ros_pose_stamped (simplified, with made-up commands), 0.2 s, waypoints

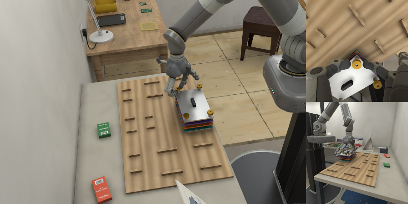R 525 -68 98, 0 0 -100, -57 -82 0, 31, tips 0 -29 158, 30 118 162, 0 26 160, -30 119 161. Base. Camera 560 1025 966, 6 -76 -65, -100 -2 -7
pose: {position: {x: 0.5246, y: -0.0679, z: 0.0978}, orientation: {x: 0.954, y: -0.301, z: -0.002, w: 0.001}}
gripper: {position: 0.0310}
thumb: {thumb_x: 0.0000, thumb_y: -0.0286, thumb_z: 0.1578}
index: {index_x: 0.0303, index_y: 0.1183, index_z: 0.1623}
middle: {middle_x: 0.0000, middle_y: 0.0257, middle_z: 0.1602}
ring: {ring_x: -0.0303, ring_y: 0.1191, ring_z: 0.1614}
base: {forward: 0.0000, left: 0.0000, turn_left: 0.000}

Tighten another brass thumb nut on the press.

pose: {position: {x: 0.5250, y: -0.0687, z: 0.0988}, orientation: {x: 0.997, y: -0.082, z: -0.001, w: 0.001}}
gripper: {position: 0.0311}
thumb: {thumb_x: 0.0000, thumb_y: -0.0291, thumb_z: 0.1575}
index: {index_x: 0.0303, index_y: 0.1237, index_z: 0.1572}
middle: {middle_x: 0.0000, middle_y: 0.0257, middle_z: 0.1601}
ring: {ring_x: -0.0303, ring_y: 0.1239, ring_z: 0.1572}
base: {forward: -0.0001, left: 0.0000, turn_left: 0.000}
